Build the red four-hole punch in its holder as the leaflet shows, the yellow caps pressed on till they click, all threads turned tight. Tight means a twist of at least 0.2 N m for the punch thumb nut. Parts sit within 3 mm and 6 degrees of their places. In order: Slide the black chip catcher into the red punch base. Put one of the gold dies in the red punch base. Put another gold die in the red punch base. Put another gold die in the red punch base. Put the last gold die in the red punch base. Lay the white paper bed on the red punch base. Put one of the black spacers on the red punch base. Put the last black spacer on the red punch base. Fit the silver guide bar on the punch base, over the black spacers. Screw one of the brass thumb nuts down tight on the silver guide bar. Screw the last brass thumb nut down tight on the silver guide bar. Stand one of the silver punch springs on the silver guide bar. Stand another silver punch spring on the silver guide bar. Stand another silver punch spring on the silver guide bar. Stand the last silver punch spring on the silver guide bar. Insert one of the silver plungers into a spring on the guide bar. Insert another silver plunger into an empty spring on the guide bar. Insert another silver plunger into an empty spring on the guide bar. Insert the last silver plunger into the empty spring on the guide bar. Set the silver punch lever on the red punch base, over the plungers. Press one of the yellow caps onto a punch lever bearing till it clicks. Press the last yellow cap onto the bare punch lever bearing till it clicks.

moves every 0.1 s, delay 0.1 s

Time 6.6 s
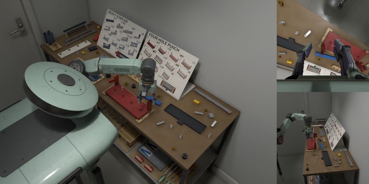C547 R512756472500600500403500526061e422708481

R531512497500481499500e530506511
R530512496500481499500e530506510
R530512496500481499500e531510510
R529512496500481500500e529505506
R530512497500481500500e529498502
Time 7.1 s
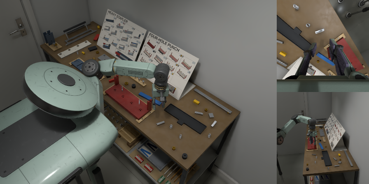C547 R529763470500600499401500490039e439712488

R531511497501481499500e530504504
R530512496501481499500e531513506
R529512496500481499500e530510503
R529512497500481499500e528502499
R530511497500481499500
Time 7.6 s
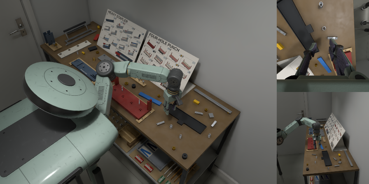C547 R546769469500600500411500455039e457715490

R530512497500481499500
R530514496500482500500
R525525497501485500500
R518535498501489499500
R509535499500494499500
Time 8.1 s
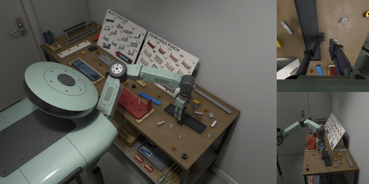C547 R561780467499600500430500428039e472717488

R502528500
R499516500
hold
hold
hold
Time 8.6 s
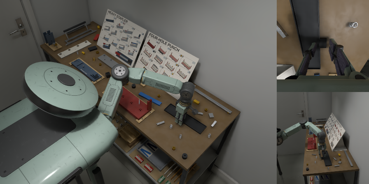C547 R562790467500600500433500426039e475722489

R500505500
R500511500
R500512500
R500510500
R500506500
